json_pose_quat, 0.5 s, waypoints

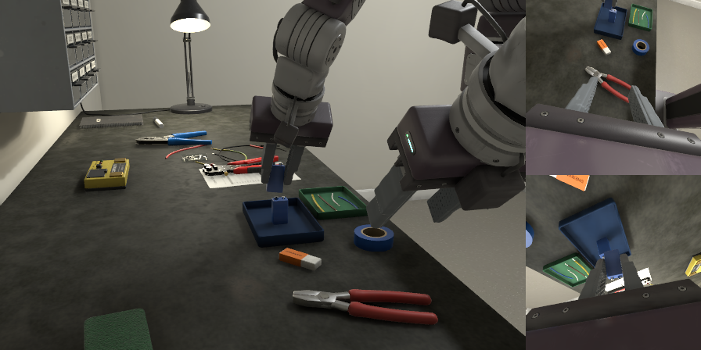R 495 -136 107, 3 -56 -83, 99 -12 11, 25. L 439 187 168, 0 -70 -71, -100 0 0, 54. Camera 666 584 344, -19 -93 -31, -98 20 -1
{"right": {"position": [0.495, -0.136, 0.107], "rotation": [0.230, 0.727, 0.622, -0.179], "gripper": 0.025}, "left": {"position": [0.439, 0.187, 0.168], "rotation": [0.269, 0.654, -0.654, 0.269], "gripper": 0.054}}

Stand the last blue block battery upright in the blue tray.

{"right": {"position": [0.479, -0.123, 0.069], "rotation": [0.272, 0.654, 0.652, -0.272], "gripper": 0.000}, "left": {"rotation": [0.270, 0.654, -0.654, 0.269]}}
